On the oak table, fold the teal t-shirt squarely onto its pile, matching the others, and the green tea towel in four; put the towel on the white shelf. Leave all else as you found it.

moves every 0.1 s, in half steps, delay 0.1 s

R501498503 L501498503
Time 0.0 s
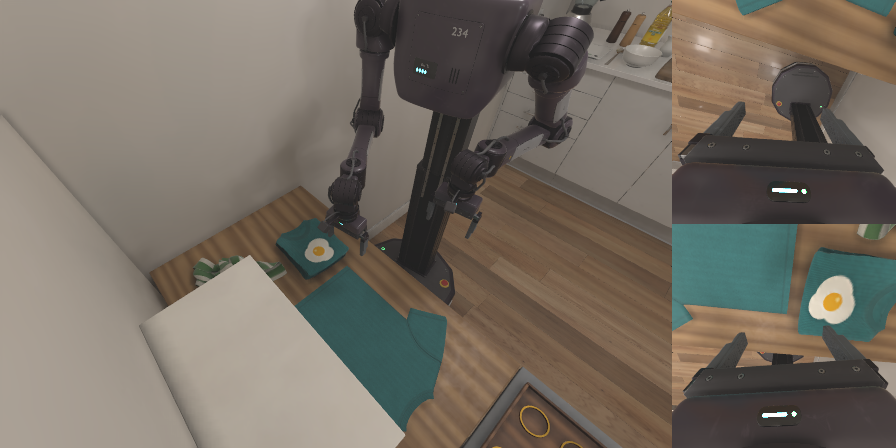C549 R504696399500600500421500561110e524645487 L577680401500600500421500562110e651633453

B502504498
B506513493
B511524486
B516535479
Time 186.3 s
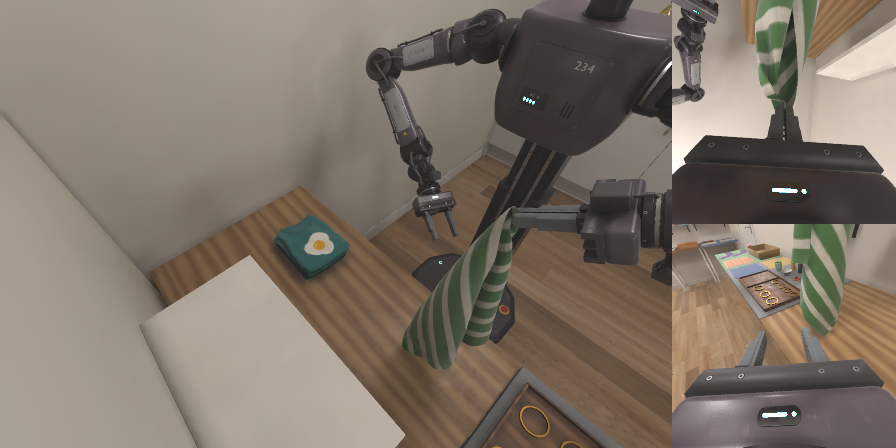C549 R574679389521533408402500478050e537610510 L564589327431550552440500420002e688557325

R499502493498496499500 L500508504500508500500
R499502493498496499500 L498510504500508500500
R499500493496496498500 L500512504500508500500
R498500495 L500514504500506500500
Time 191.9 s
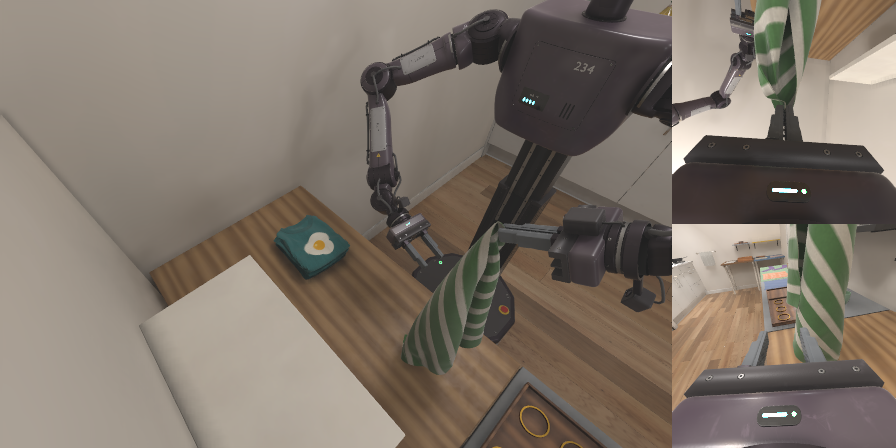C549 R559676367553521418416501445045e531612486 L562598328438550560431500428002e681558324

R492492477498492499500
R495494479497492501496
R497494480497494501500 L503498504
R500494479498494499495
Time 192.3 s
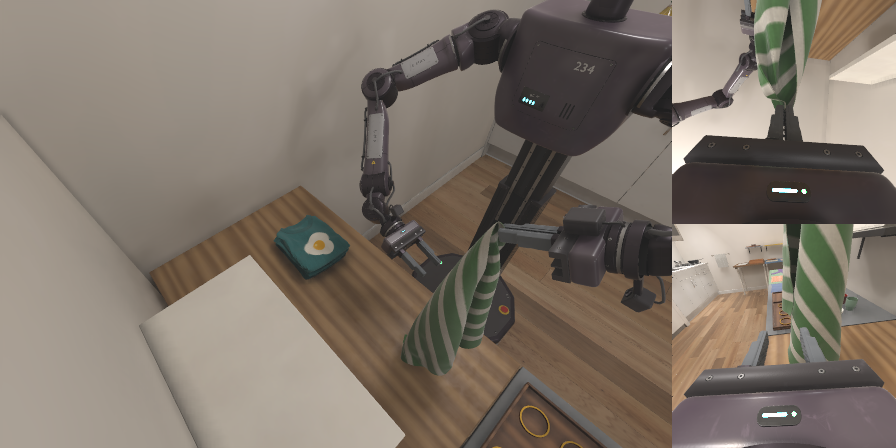C549 R557675361560519422421500439045e531613478 L562598328438550560431500428002e681558324

R503496481
R506496485500496500500
hold
R502498501
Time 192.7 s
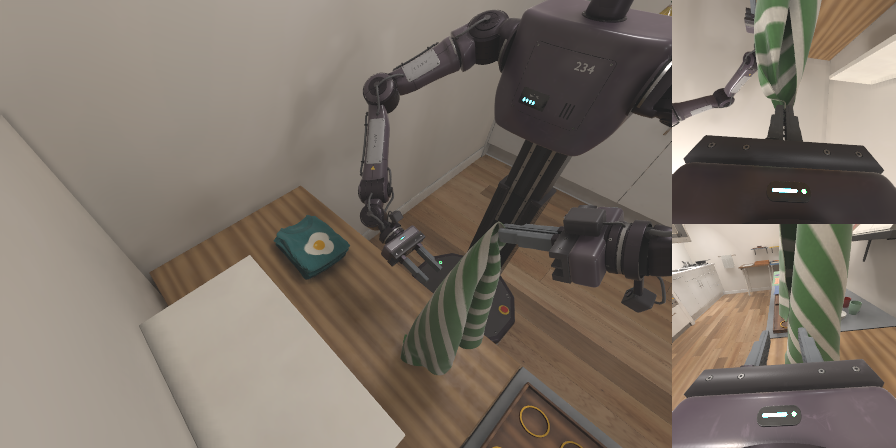C549 R557674356563518424423500436040e532614473 L562598327438550560431500428002e681558324

hold
hold
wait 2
R498498504
hold
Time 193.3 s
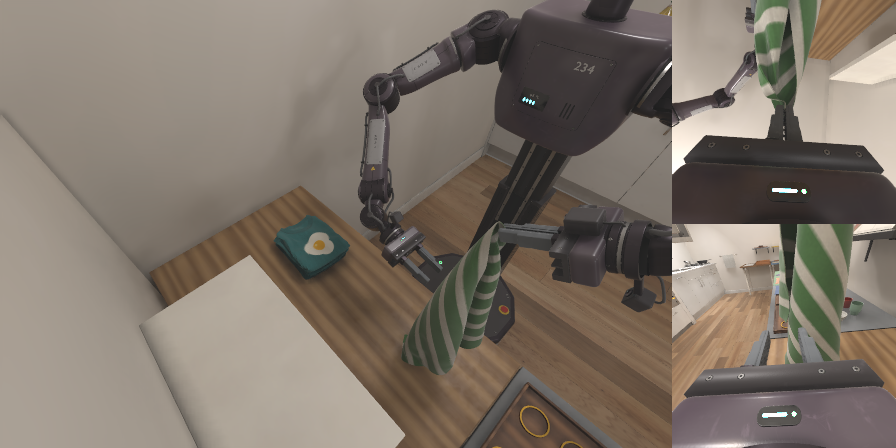C549 R558674356563518425423500436040e532614472 L562598328438550560431500428002e681558324

R500498504
hold
hold
R504480500498500499500
R506460497496500498497
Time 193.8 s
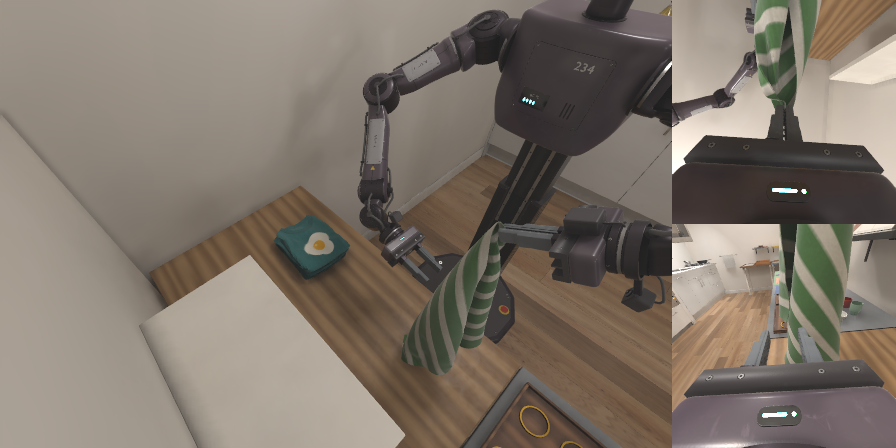C549 R557674356563518425423500436040e532614473 L562598328438550560430500428002e681558324

R507452495496500498500
R509452496497500496500
R509454496497500496500
R509456496496500498500
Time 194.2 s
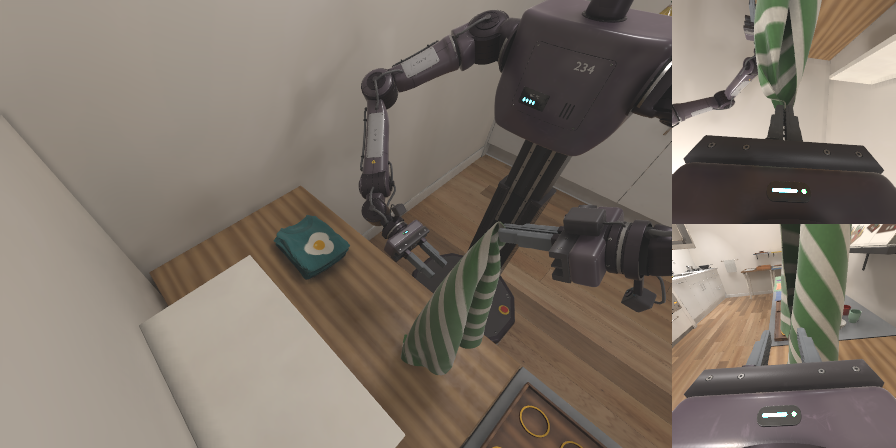C549 R559665354563515424423500436037e530611475 L562598328438550560430500428002e681558324

R509454496496500498500
R507454495496500498497e495484497
R508454498496500498500
R508458498496498498500
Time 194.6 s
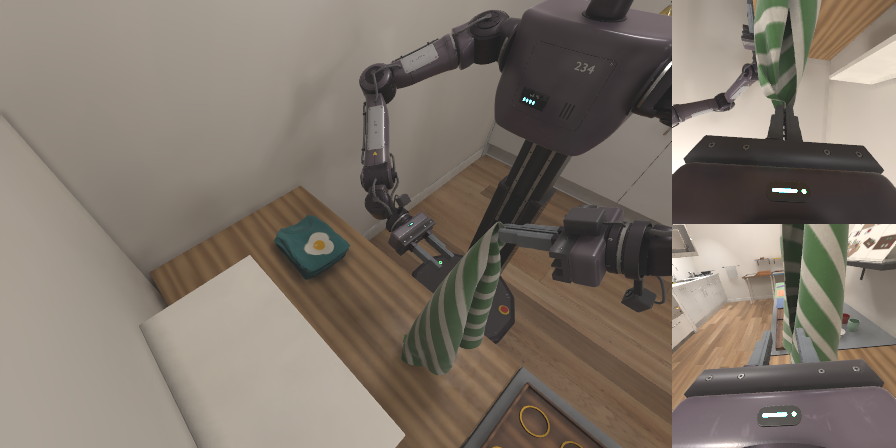C549 R560655353563512424423500436034e529608476 L562598328438550560431500428002e681558324

R505474498
hold
hold
hold
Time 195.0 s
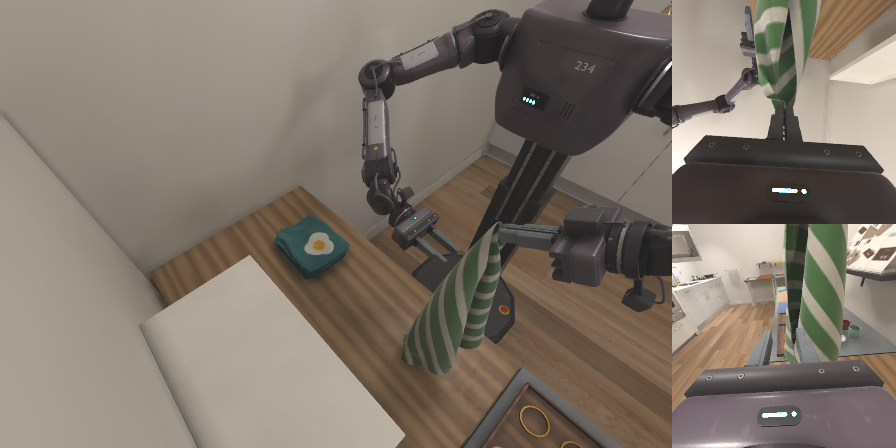C549 R561650352564511424424500435034e528606477 L562598328438550560431500428002e681558324

R507488492498500499495
R515476481497500496492
R518476476
R519484478500502500491
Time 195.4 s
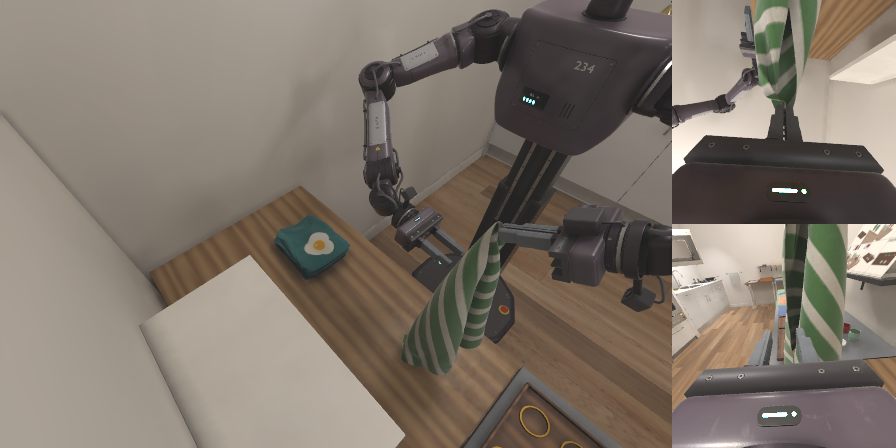C549 R563647349564509424424500435033e529607475 L562598328438550560431500428002e681558324

R520488479
R520492479
R519496481
R519496481
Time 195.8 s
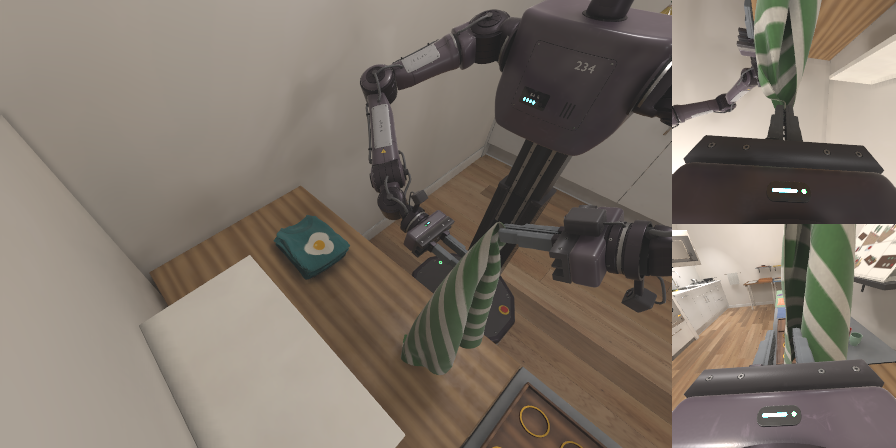C549 R567645343564509424423500436025e529607471 L562598328438550560431500428002e681558324

R519496481
R521496482498500499497
R519498481500500500497
R518498483
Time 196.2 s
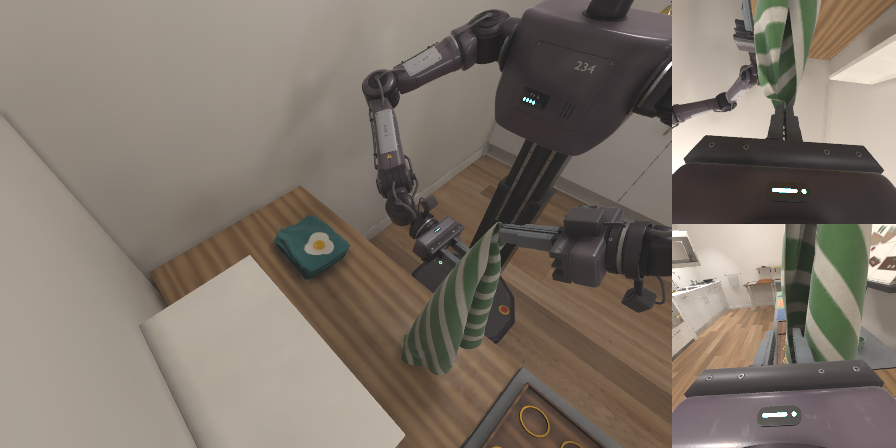C549 R572644338564509424423500436025e530609467 L562598327438550560431500428002e681558324

R511498492
hold
hold
hold
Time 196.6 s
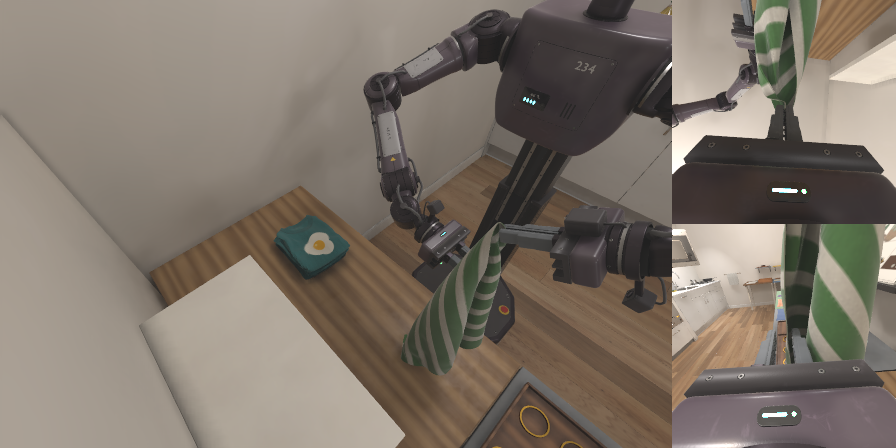C549 R574645336564509424423500436022e531609464 L562598327438550560431500428002e681558324

hold
hold
R501510503
R501520503e505506487
R500524504e505506487
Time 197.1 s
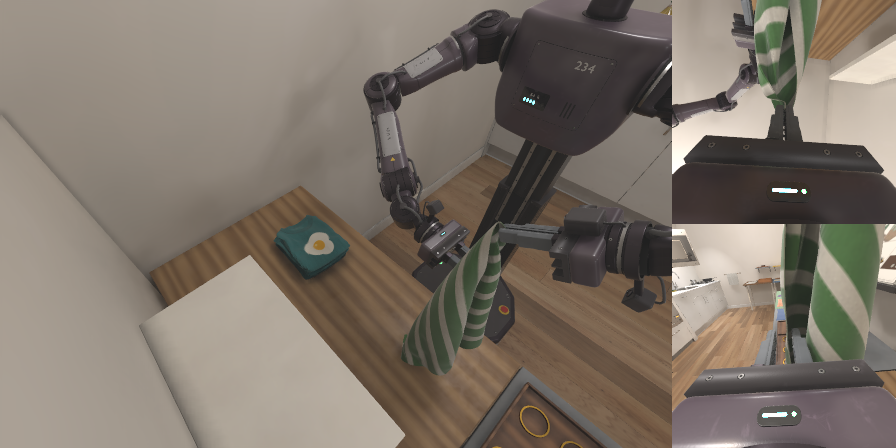C549 R573645336564509424423500436022e531610464 L562598327438550560430500428002e681558324

R498522504
R498528504
R498532504
R498534504
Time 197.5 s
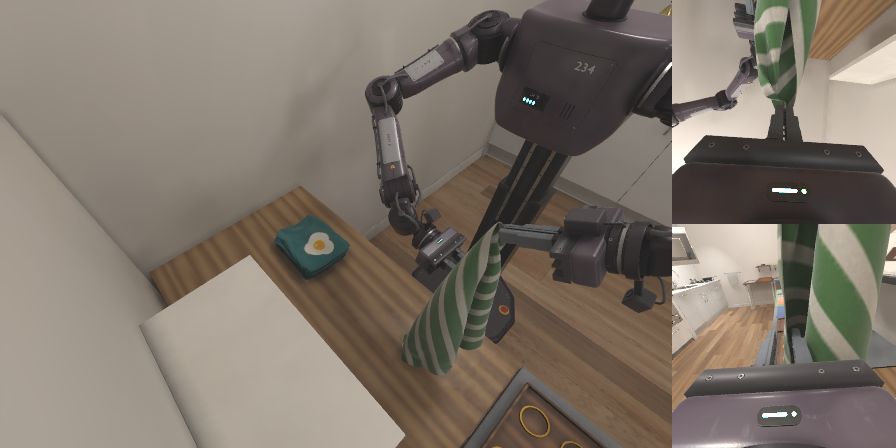C549 R573652336564509424423500436022e533611462 L562598327438550560431500428002e681558324

R497534505
R497536505
R497536505
R499534506
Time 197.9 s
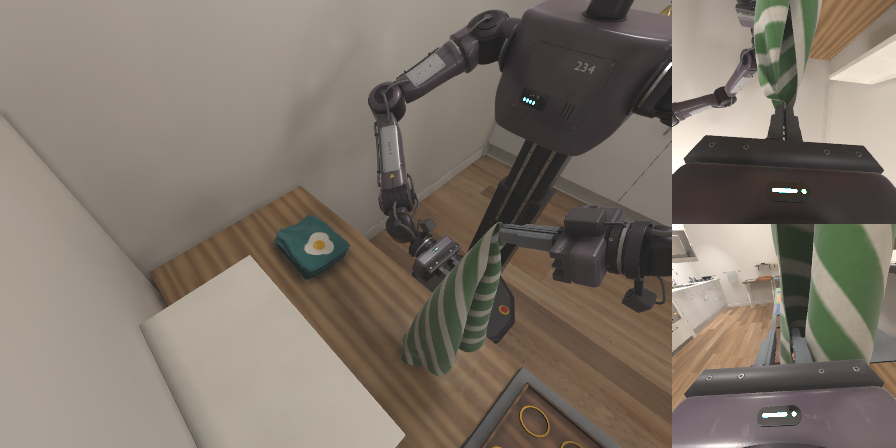C549 R572660336564509424423500436022e535615461 L562598327438550560431500428002e681558324

R499528506
R499526506
R497524505
R499522506
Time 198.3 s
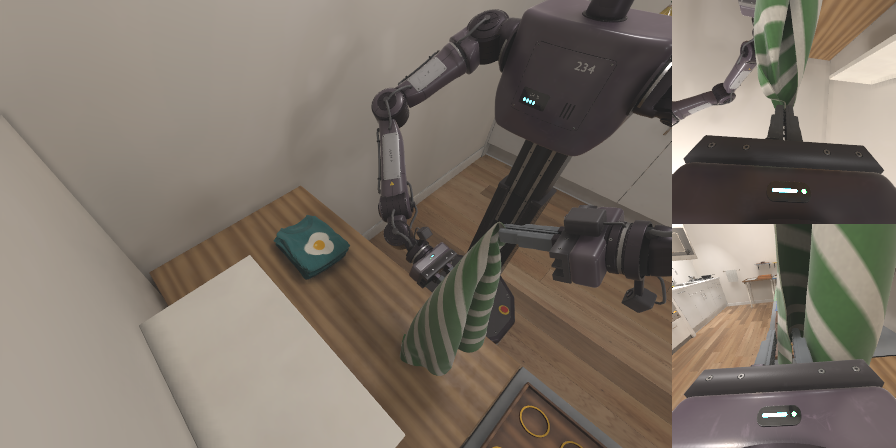C549 R572667337564509424423500436022e537619459 L562598327438550560431500428002e681558324

R499520506
R499518506
R499516506
R502508505
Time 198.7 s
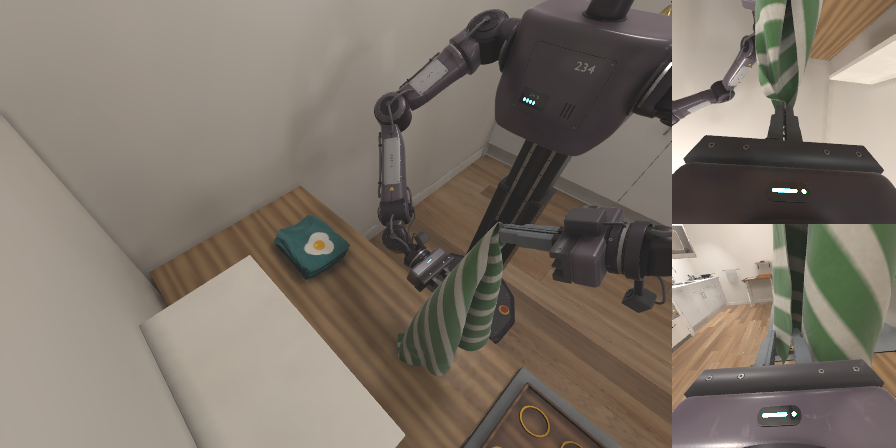C549 R571672337564509424423500436022e539621458 L562598327438550560431500428002e681558324

hold
hold
hold
hold
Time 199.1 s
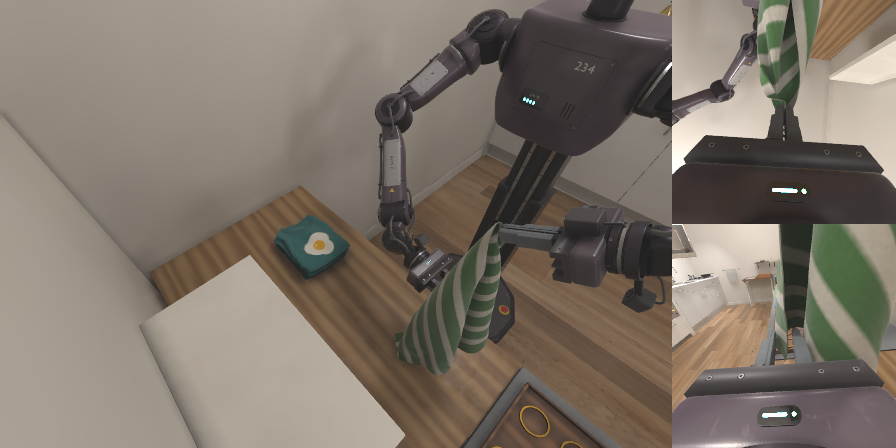C549 R572673338564509424423500436022e540622458 L562598327438550560430500428002e681558324

hold
hold
hold
hold
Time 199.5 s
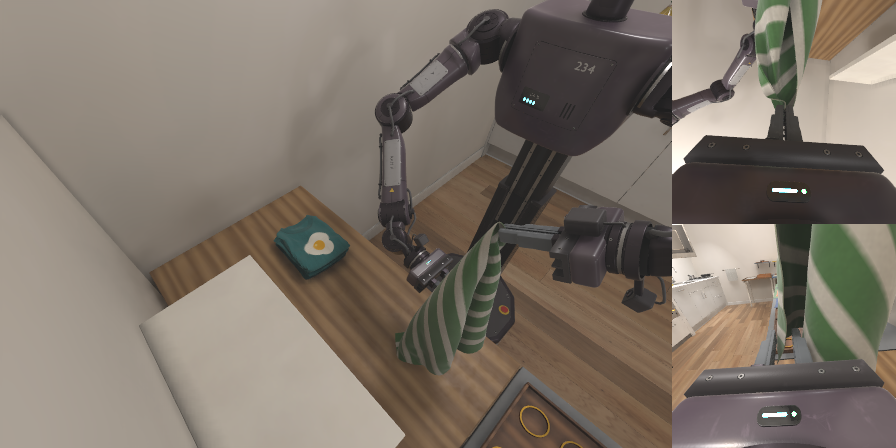C549 R572673338564509424423500436022e540622458 L562598327438550560431500428002e681558324

hold
hold
hold
hold
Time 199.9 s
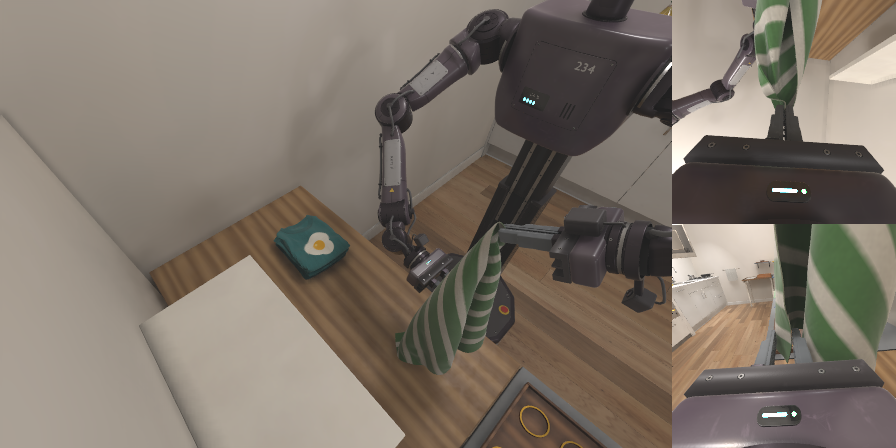C549 R572673338564509424423500436022e540622458 L562598327438550560430500428002e681558324

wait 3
R499504506
R496510507
R496512507
R498510508
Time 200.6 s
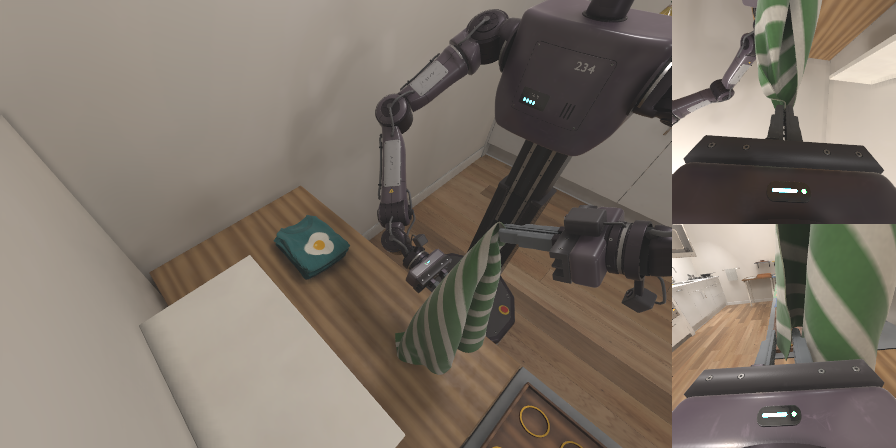C549 R571675338564509424423500436022e540622458 L562598327438550560431500428002e681558324

R499506506
R500504504
R500500504498500499497
hold
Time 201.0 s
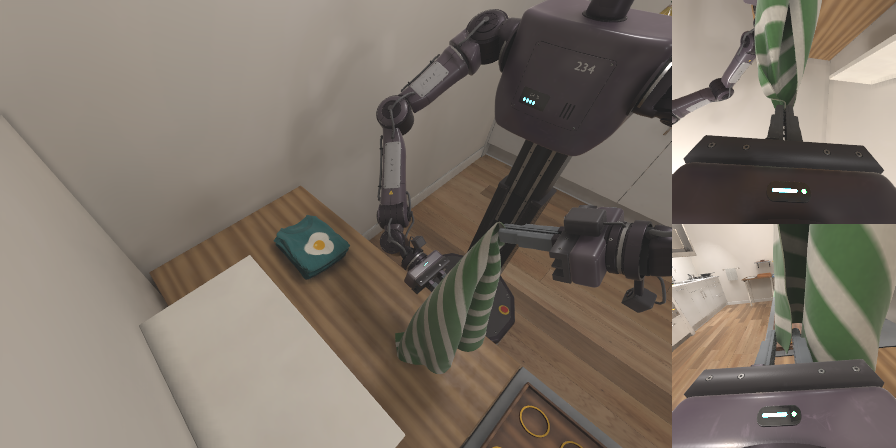C549 R571677339564509424423500436022e541623458 L562598327438550560431500428002e681558324

hold
R501498503500500500494
hold
hold
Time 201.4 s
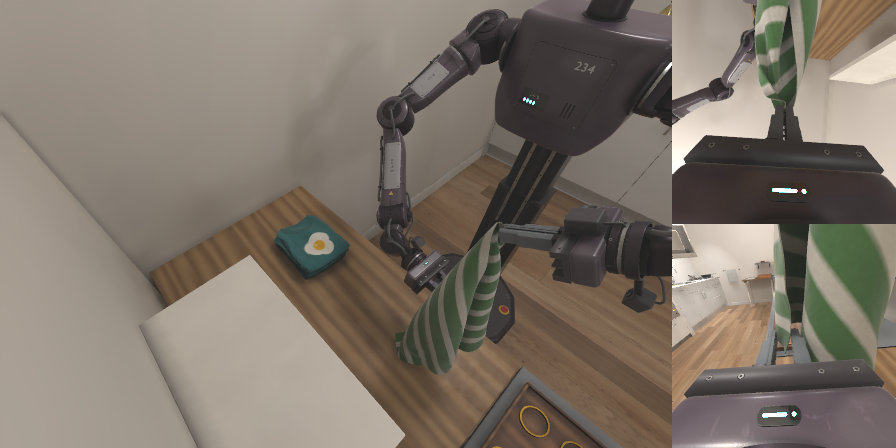C549 R571677339564508424423500436016e541623458 L562598327438550560431500428002e681558324

R500498504500500500493
hold
hold
R499498502
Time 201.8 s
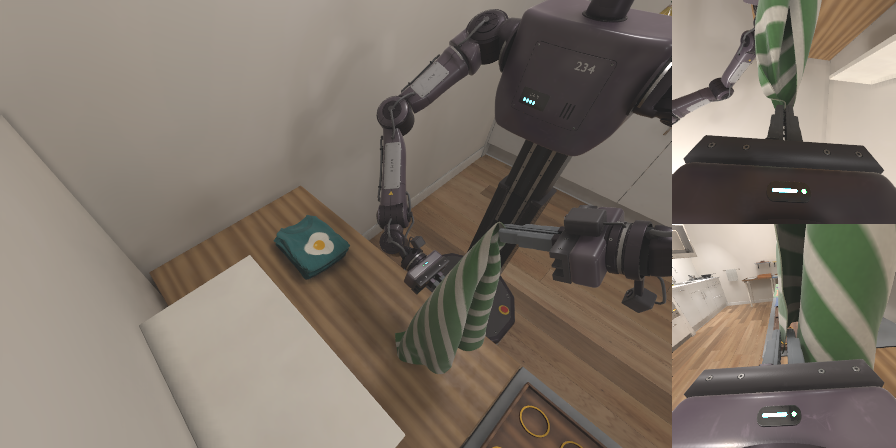C549 R571677339564509424423501436008e541623458 L562598327438550560431500428002e681558324

R499498502499500502497
hold
R501498503500500500504
R500498504500500500495
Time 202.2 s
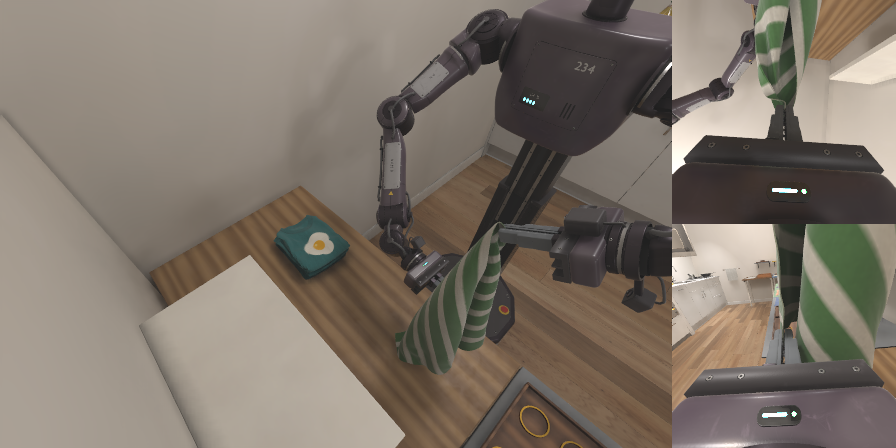C549 R570677338564509424423500436002e541623457 L562598327438550560430500428002e681558324

hold
hold
hold
R501498503
hold
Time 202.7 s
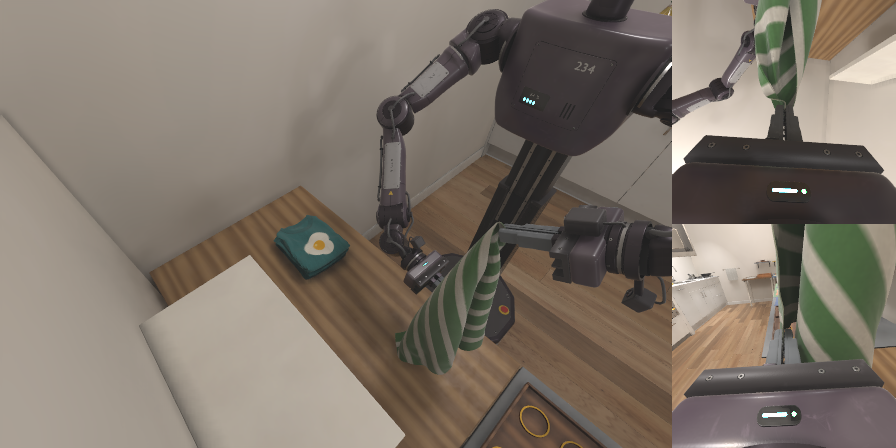C549 R570677339564509424423500436002e541623457 L562598327438550560430500428002e681558324

hold
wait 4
B500502498
B500507491
B501515481
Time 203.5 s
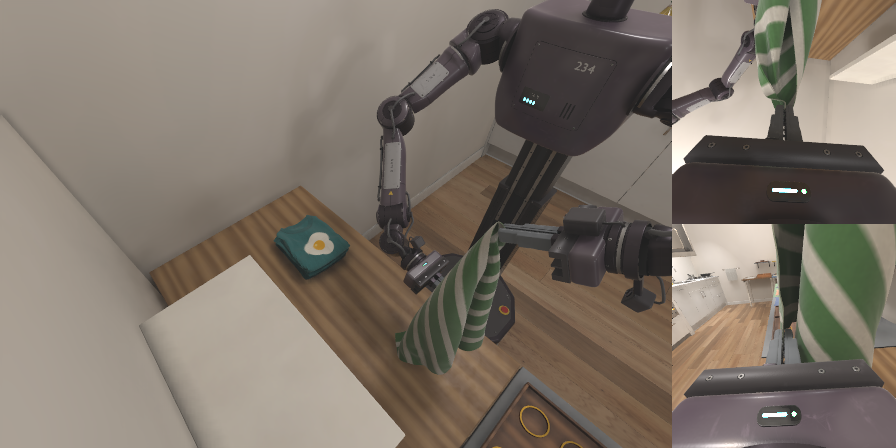C549 R570677339564509423423500436002e541623457 L562598328438550560430500428002e681558324

B502524472
B503532463
B503538455
B504543448
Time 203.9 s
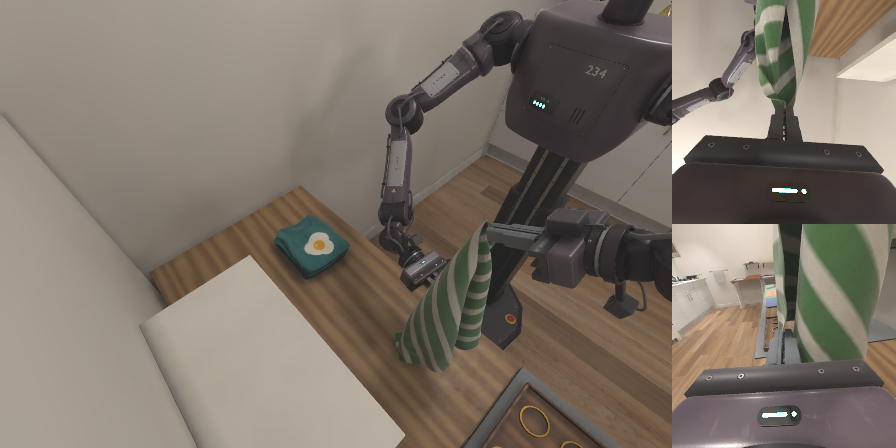C549 R566677338556509418417500444002e548623458 L557598328444550566423500436002e676558313

B504548443
B505552438
B506554434
B507555432
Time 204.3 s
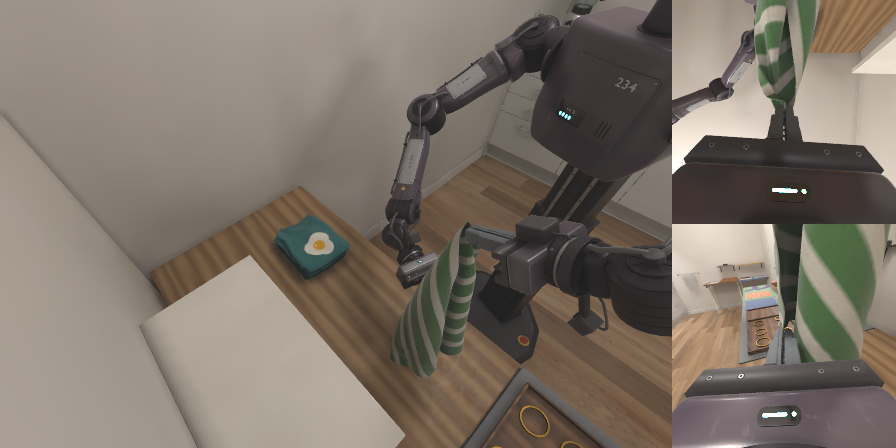C549 R560677336540509409408500460002e563623458 L549598328457550575413500451002e664558293

B506557432
B506556433
B506554435
B505551438
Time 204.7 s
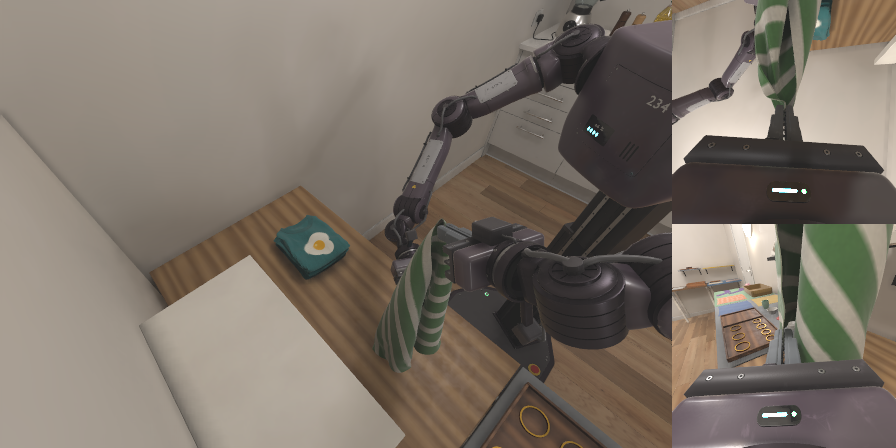C549 R551677335520509402402500480002e580623455 L539598330474550583405500470002e644558272

B504547443
B504542449
B504535457
B503529465
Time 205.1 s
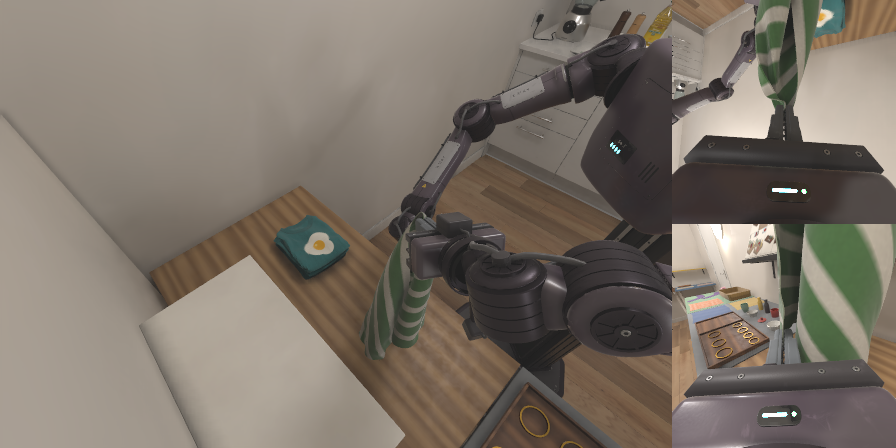C549 R545677337503509400400500497002e595623449 L532598333489550586401500487002e624558258

B501522474
B500514483
B500506492
hold
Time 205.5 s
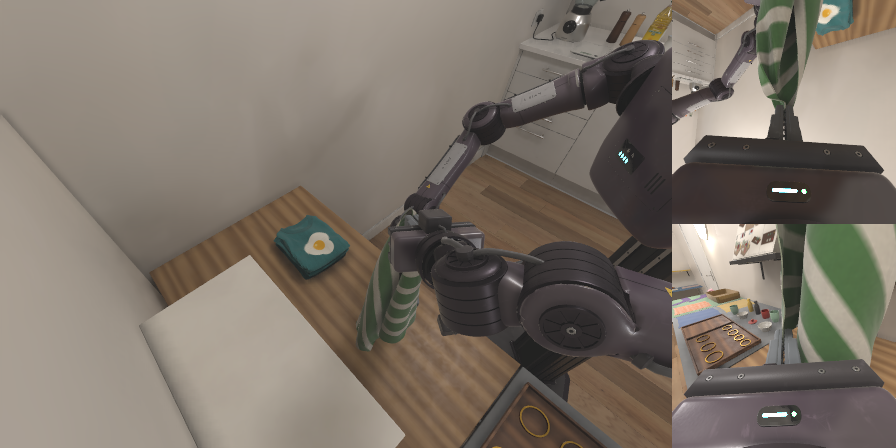C549 R542677338496509400400500504002e601623446 L529598335495550586400500494002e614558253

hold
hold
hold
hold
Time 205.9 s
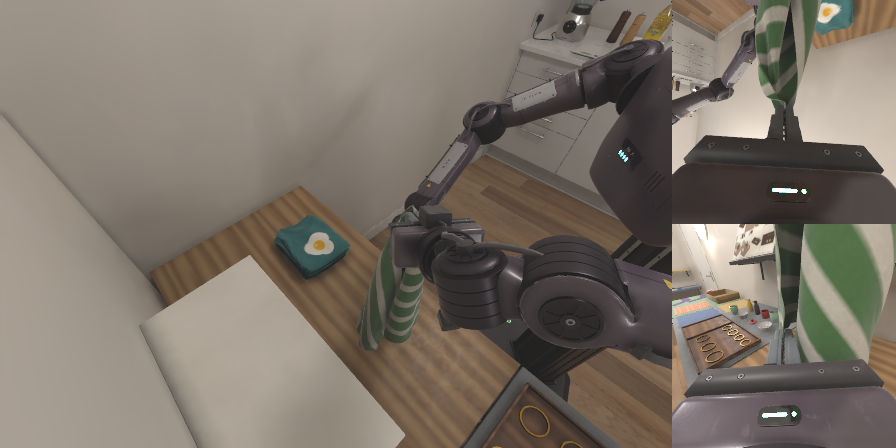C549 R542677339496509400400500504002e601623446 L529598336495550586400500494002e614558252

hold
hold
hold
hold
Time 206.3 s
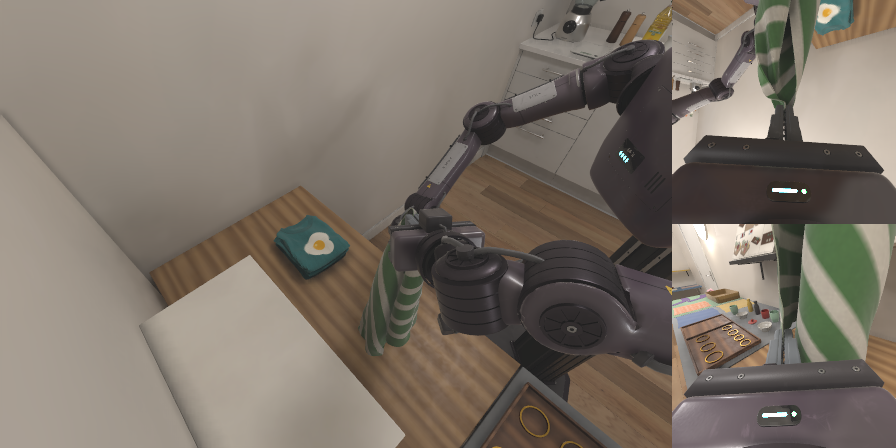C549 R542677338496509400400500504002e601623445 L529598335495550586400500494002e614558252

hold
hold
hold
hold
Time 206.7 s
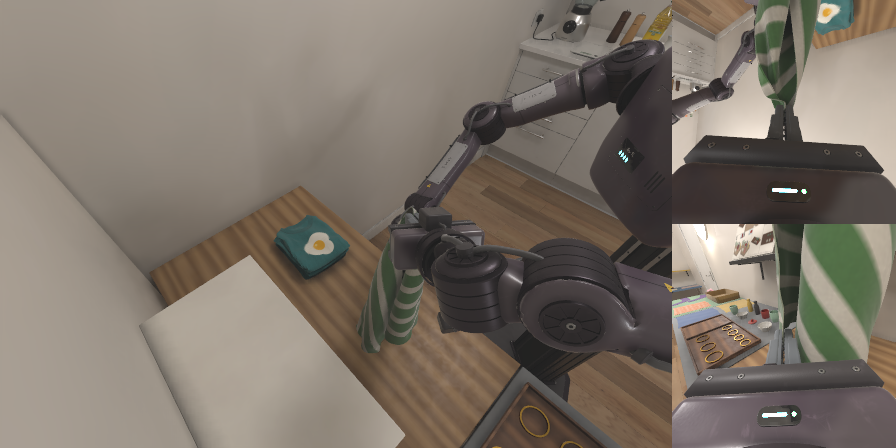C549 R542677338496509400400500504002e601623445 L529598335495550586400500494002e614558252

L504498502
hold
hold
hold
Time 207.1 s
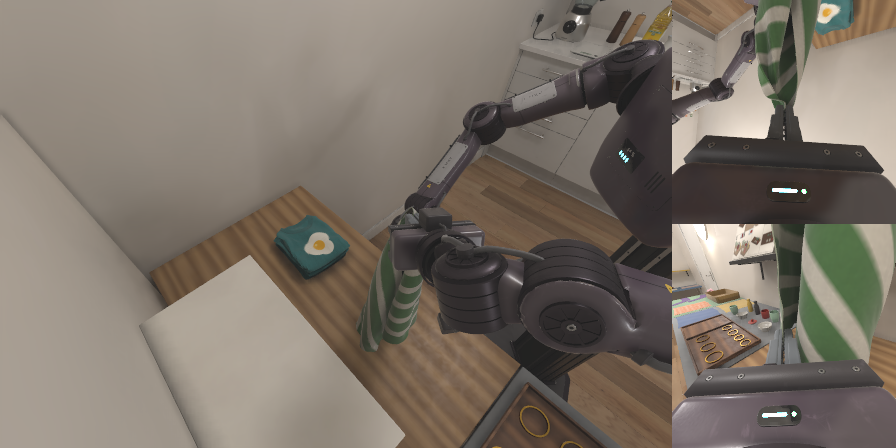C549 R542677338496509400400500504002e601623445 L529598335495550586400500494002e614558252

hold
hold
hold
hold
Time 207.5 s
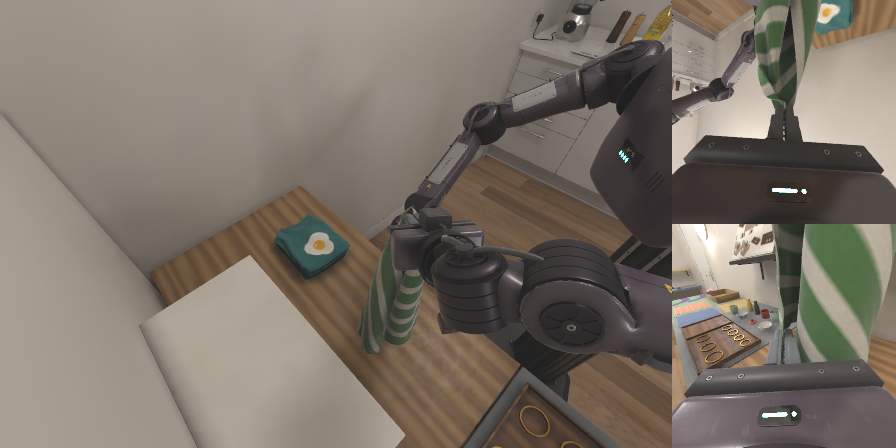C549 R542677338496509400400500504002e601623445 L529598335495550586400500494002e614558252

hold
hold
hold
hold
hold
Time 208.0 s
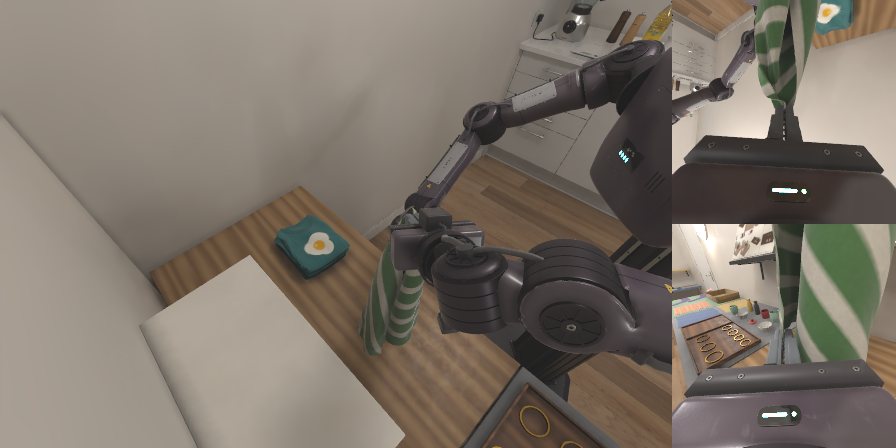C549 R542677338496509400400500504002e601623445 L529598335495550586400500494002e614558252

hold
hold
hold
hold
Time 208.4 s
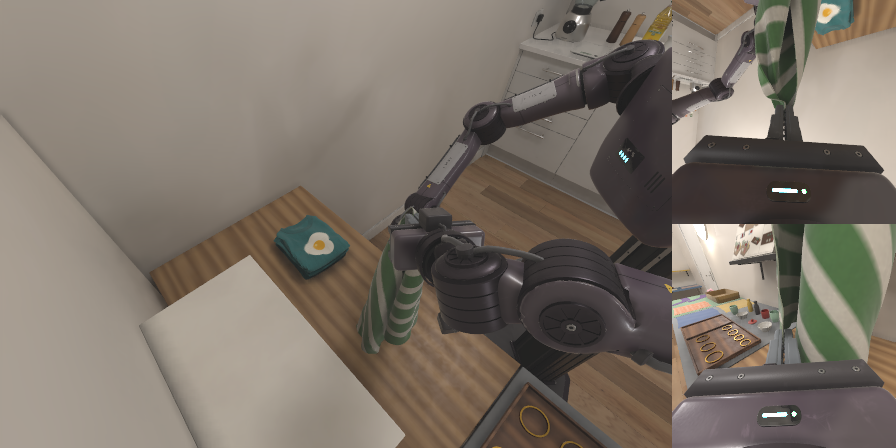C549 R542677338496509400400500504002e601623445 L529598335495550586400500494002e614558252

hold
hold
R511494506504500500500 L504498500500498500500
R519492508507502499500 L506498497500494500500
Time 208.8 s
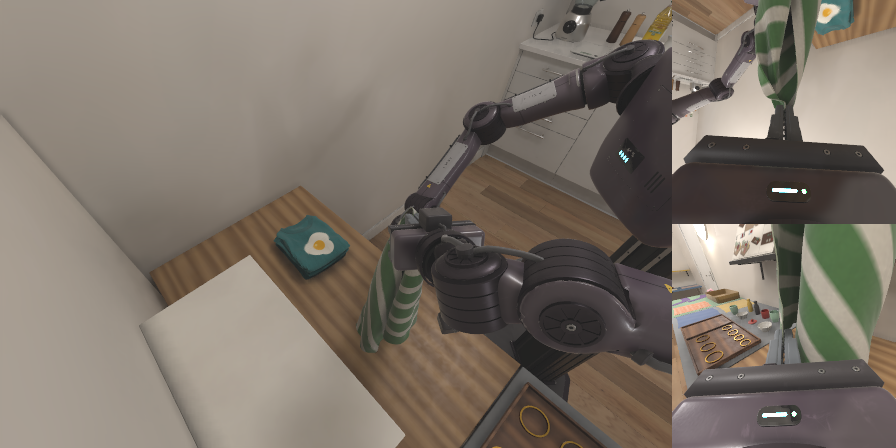C549 R543677338496509401400500504002e601623445 L529598335495550586400500494002e614558252

R523490512509504500500 L507498495500492500500
R527488513509502500500 L507498495499492502500
R527486513512502499500 L507500492497490501500
R527484513513504498500 L505500491498490499500
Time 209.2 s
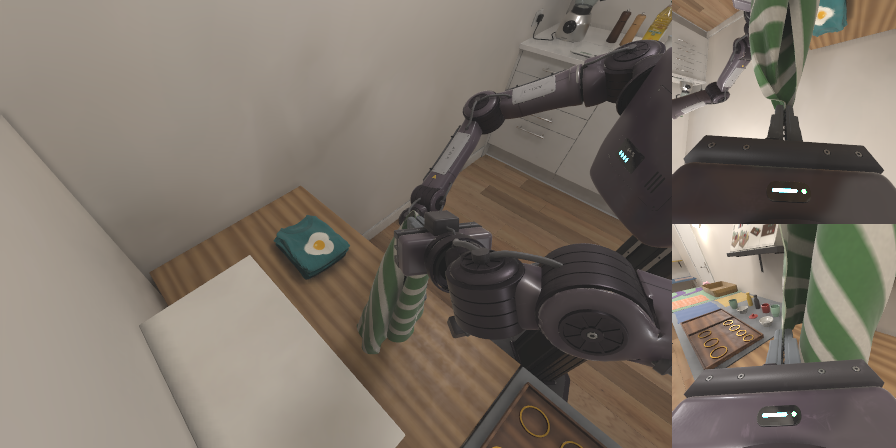C549 R547675340494517402400500506002e602619453 L530598334489550586401499488002e617559250

R531484514514504496500 L506500489500490500500
R533482515515502497500 L507500490500488500500
R533478515515502497500 L507500490498488499500
R533478515515504497500 L507498488498486499500
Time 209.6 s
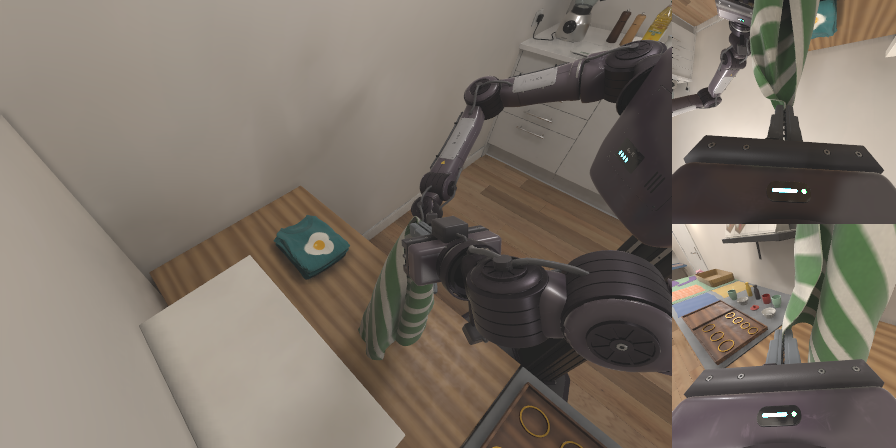C549 R554671343492528404400501509002e603613461 L530599331482551584402500479002e621560247

R535478515516506495500 L507500488500486500500
R535474515518506496500 L508500489499486502500
R535472515519504494500e500464521 L508500486497484501500
R535472515518504492500e499462518 L508500486498484499500
